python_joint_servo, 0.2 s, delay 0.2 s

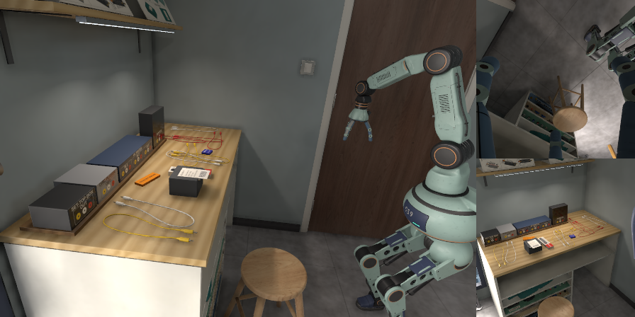R joints 64 8 111 12 57 -160, 187 -369 146, 0 0 -100, 0 100 0, 142, tips 0 -82 147, 71 41 147, -71 41 147. Torso joints 161. Base. Camera 1001 967 569, -14 -91 -39, -99 12 7
arm.servo_j([1.110, 0.145, 1.931, 0.209, 0.989, -2.789])
arm.gripper.move(0.142)
arm.move_thumb(0.000, -0.082, 0.147)
arm.move_index(0.071, 0.041, 0.147)
arm.move_middle(-0.071, 0.041, 0.147)
torso.move(0.161)
base.move(0.000, 0.000, 0.000)

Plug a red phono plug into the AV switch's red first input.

arm.servo_j([1.125, 0.132, 1.934, 0.228, 0.995, -2.813])
torso.move(0.118)
